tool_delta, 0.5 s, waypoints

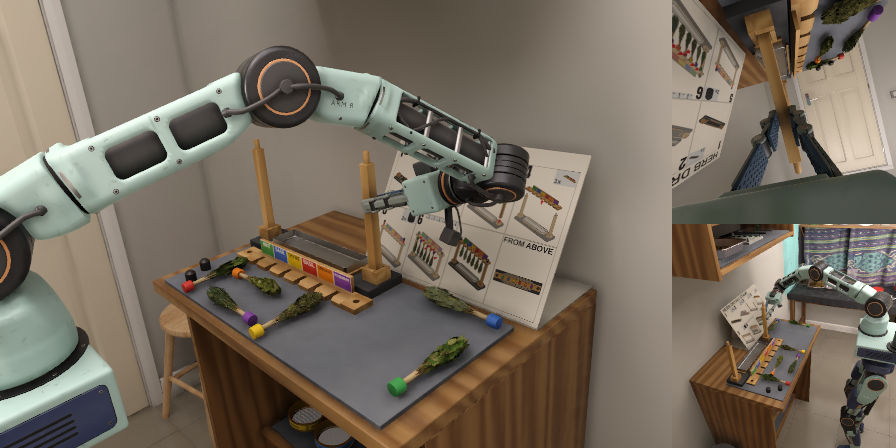R 43 337 956, -62 34 70, -75 0 -66, 19. Base. Camera 529, -4 36 93, 100 10 0

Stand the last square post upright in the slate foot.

R512500505500500500491
